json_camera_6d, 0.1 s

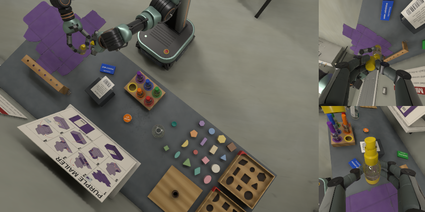R -390 -292 1141, 21 77 60, -80 49 -34, 30, tips 0 -24 145, 12 23 146, -12 24 146. L -306 -290 1050, -54 -16 82, -27 96 0, 10, tips 0 14 145, 12 -12 146, -12 -14 146. Base. Camera 1303, 0 -17 -99
{"right": {"position": [-0.390, -0.292, 1.141], "rotation": [0.556, 0.407, -0.725, -0.804, 0.485, -0.344], "gripper": 0.030, "thumb": [0.000, -0.024, 0.145], "index": [0.012, 0.023, 0.146], "middle": [-0.012, 0.024, 0.146]}, "left": {"position": [-0.306, -0.290, 1.050], "rotation": [0.793, 0.224, 0.567, -0.274, 0.962, 0.003], "gripper": 0.010, "thumb": [0.000, 0.014, 0.145], "index": [0.012, -0.012, 0.146], "middle": [-0.012, -0.014, 0.146]}, "base": [0.000, 0.000, 0.000]}

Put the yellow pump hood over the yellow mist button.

{"right": {"position": [-0.392, -0.291, 1.142], "rotation": [0.554, 0.407, -0.726, -0.805, 0.486, -0.341], "gripper": 0.016, "thumb": [0.000, 0.007, 0.131], "index": [0.012, 0.001, 0.138], "middle": [-0.012, -0.001, 0.137]}, "left": {"position": [-0.308, -0.289, 1.051], "rotation": [0.795, 0.223, 0.564, -0.273, 0.962, 0.005], "gripper": 0.000, "thumb": [0.000, -0.012, 0.131], "index": [0.012, 0.009, 0.136], "middle": [-0.012, 0.011, 0.132]}, "base": [-0.009, 0.005, 0.001]}
